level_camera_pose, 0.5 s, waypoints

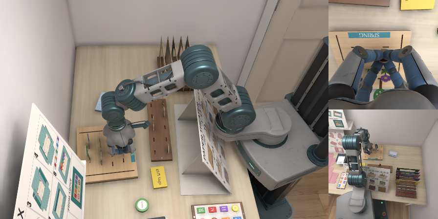R -74 1116 637, 9 100 2, -59 7 -80, 4, tips 0 -11 157, 12 0 156, 0 12 156, -11 0 157. Base. Camera 2017, 6 80 59, 100 -7 0
R481779409509600502441507420004t500500500i500500500m500500500r500500500 B500500500

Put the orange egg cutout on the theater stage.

R472782403507600501442505419000t500514493i482501489m501482489r523501486
